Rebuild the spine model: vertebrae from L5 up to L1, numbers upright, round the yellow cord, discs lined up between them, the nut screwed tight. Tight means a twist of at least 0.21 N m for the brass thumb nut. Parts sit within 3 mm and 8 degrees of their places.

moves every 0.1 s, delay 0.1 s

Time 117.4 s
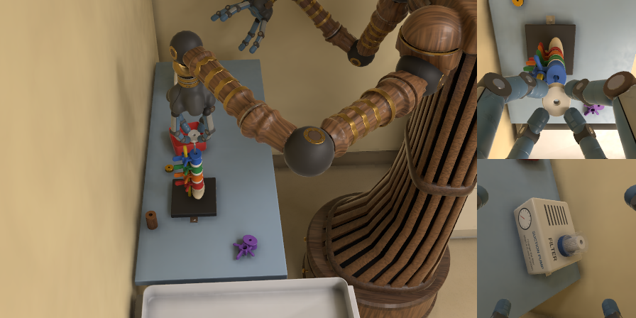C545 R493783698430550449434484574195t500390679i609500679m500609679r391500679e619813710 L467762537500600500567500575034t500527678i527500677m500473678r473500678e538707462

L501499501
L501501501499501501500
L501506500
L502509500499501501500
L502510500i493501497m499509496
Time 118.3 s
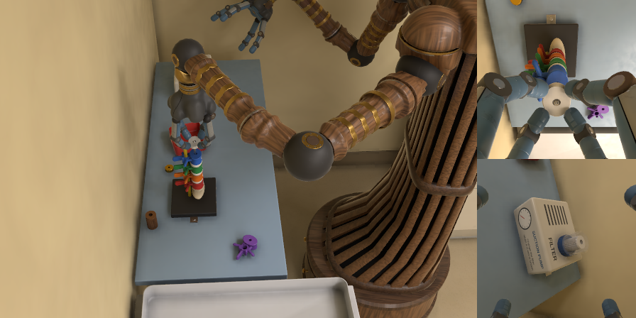C545 R493783698430550449434484574195t500390679i609500679m500609679r391500679e619813710 L467770537499600498568502574034t500527678i527501677m500473678r473501678e538712461

L501518500
L501512500
L501507500t500498499i497501499m499504498r504499498
L502503500t500499500i499500500m500500501r501500500
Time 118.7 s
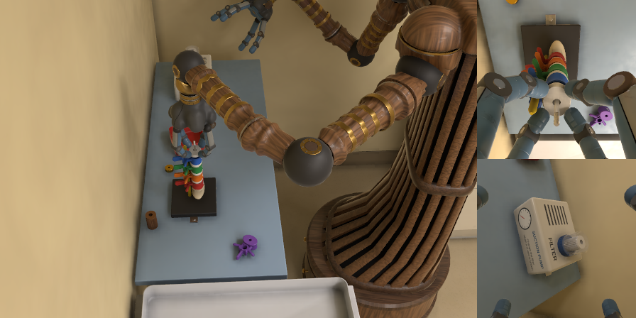C545 R493783698430550449434484574195t500390679i609500679m500609679r391500679e619813710 L466778537499600498568502574033t500527678i527501677m500474678r473501678e538715461

Lt500501500i501500500m500499500r499500500
Lt500502500i502500500m500499500r498500500
Lt500503499i502500499m500498499r498500499
Lt500503500i503500500m500497500r497500500
Lt500503500i503500500m500496500r496500500
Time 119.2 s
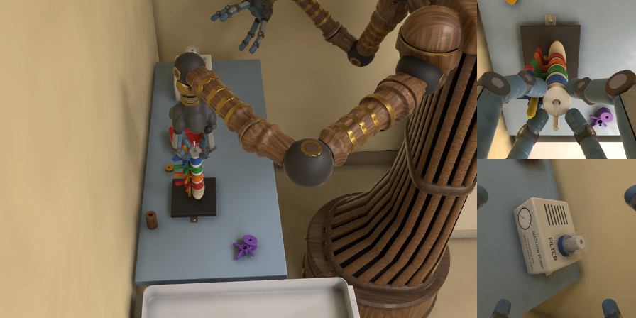C545 R493783698430550449434484574195t500390679i609500679m500609679r391500679e619813710 L467779537499600499568502574038t500529678i529500678m500472678r471501678e538716461

Lt500503501i503500501m500496501r496500501
Lt500503501i503500501m500496501r497500501
Li503500501r497500501
Lm500498500
Lt500501500
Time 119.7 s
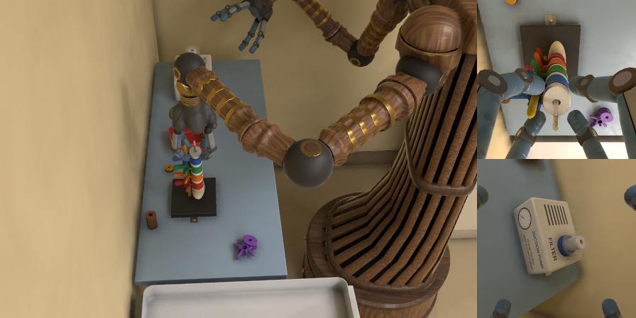C545 R493783698430550449434484574195t500390679i609500679m500609679r391500679e619813710 L467779537499600499568502574048t500534678i534500679m500466679r466501679e538716461

hold
hold
Lr500499500
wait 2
L501486500
L502473499500500501500t500501500i501500500m500499500r499500500
L509464493499502505500e510480490
Re498499500 L518463484498506510500i502500500m500499500
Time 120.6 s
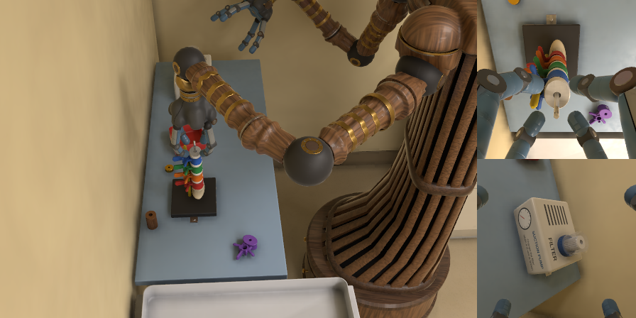C545 R492783698430550449434484574195t500390679i609500679m500609679r391500679e619813710 L467773536498600499568502574050t500535678i535500679m500465679r465500679e538713461

L529480473496510516500t500501500r499500500
L536502466494512520500m500499500r499500500e555505459
Re498498502 L538515464491514519500e560508461
L539525463489515515500t500501500i501500500m500499500r499500500e559513467
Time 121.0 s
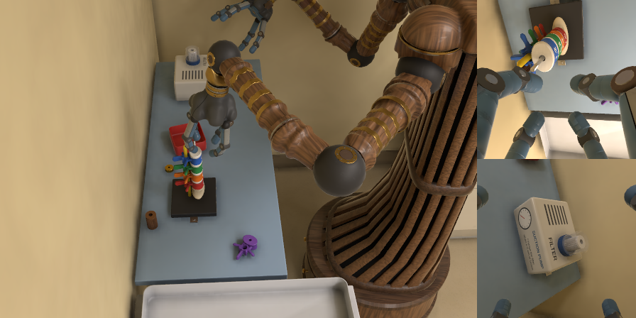C545 R493783698430550449434484574195t500390679i609500679m500609679r391500679e619813709 L477764526475597494574523563052t500536678i536500679m500464679r464500679e556709446

L537532465489515507500e553512474
L534534467490514497500t500501500m500499500r499500500e542505482
L532538468493514487500e532503488
L529540469497514480500e520501494
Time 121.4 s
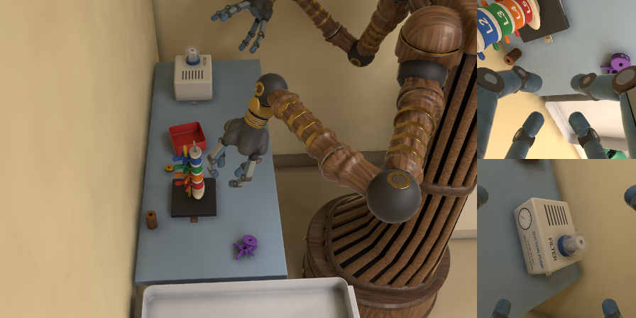C545 R493783698430550449434484574195t500390679i609500679m500609679r391500679e619813710 L493778509462591487582540540054t500537678i537500679m500463679r463500679e580714435

L526543470500513477500e514504495
L524545473503512478500t500501500i501500500m500499500r499500500e508510498
L518546481503508485500e505517499
L510545491501503494500e501523501
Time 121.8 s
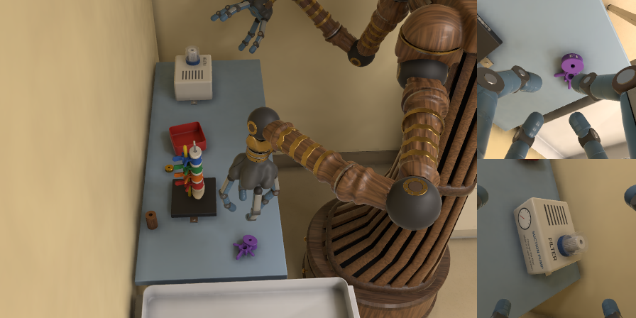C545 R493783698430550449434484574195t500390679i609500679m500609679r391500679e619813709 L505798496489599492597512520055t500538678i537500679m500463679r463500679e589716432

L505537497
L503527500
L502515501500500500500
hold
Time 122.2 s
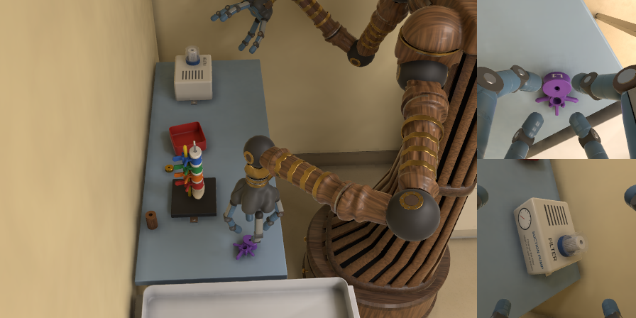C545 R493783698430550449434484574195t500390679i609500679m500609679r391500679e619813710 L508815494495600493598507517056t500538678i538500679m500462679r462500679e590725432

L500499501
hold
L501499501
L501507501
L501518500499499500500
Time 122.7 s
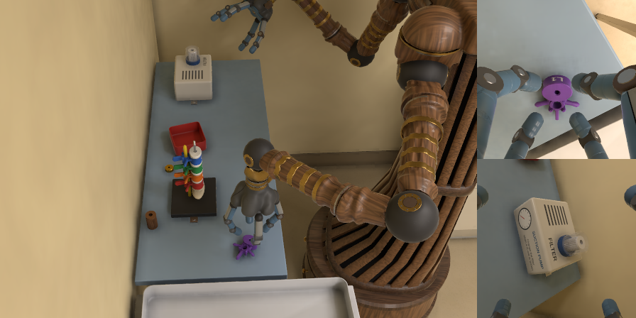C545 R493783698430550449434484574195t500390679i609500679m500609679r391500679e619813710 L508816494495600493598506517056t500538678i538500679m500462679r462500679e590726433

L501522500
L501519501500500500500e497509502
L501512501
hold
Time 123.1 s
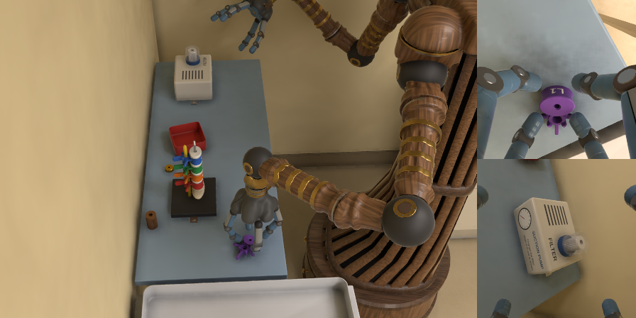C545 R492783698430550449434484574195t500390679i609500679m500609679r391500679e619813710 L508825494495600493598506518056t500538678i538500679m500462679r462500679e589731433

hold
Li499500500m500501500r501500500
Lt500494500i493500500m500507500r507500500
Lt500489500i488500500m500512500r512500500
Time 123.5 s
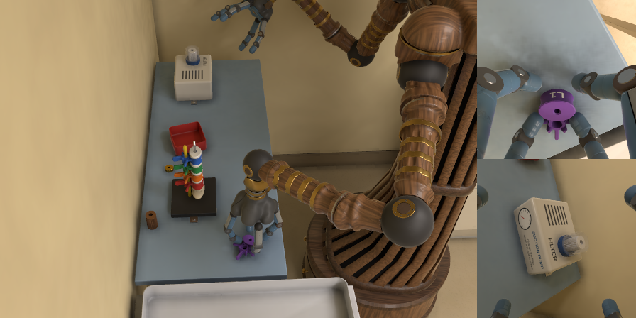C545 R493783698430550449434484574195t500390679i609500679m500609679r391500679e619813710 L508826494495600493598506518056t500538678i537500679m500462679r462500679e589732434

Lt500489500i488500500m500512500r512500500
Lt500489501i487500500m500506500r506500500
Lt500500499i498500499m499504498r504499498
Lt500500497i497500496m498508495r508498495
